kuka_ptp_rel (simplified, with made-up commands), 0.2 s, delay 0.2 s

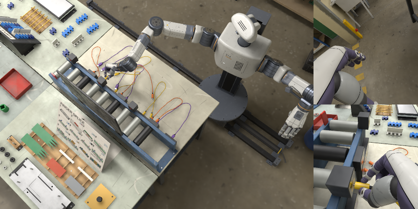R joints 116 68 -114 77 -130 81 -51, 606 -656 177, 56 -18 -81, -30 -95 0, 0, tips 12 36 123, 16 57 125, 7 45 63, -10 43 56, -22 42 51. L joints 129 66 -72 92 91 -110 26, 447 399 418, 0 0 -100, -100 0 0, 96, tips 15 12 123, 21 -106 124, 4 -106 125, -13 -107 122, -28 -104 102. Torso joints 575. Base. Camera 1171 133 1880, -31 -22 -93, -52 85 -3

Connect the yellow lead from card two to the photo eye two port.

R: PTP_REL {A1 -0.08, A2 -0.04, A3 0.00, A4 -0.07, A5 -0.01, A6 -0.09, A7 0.04}
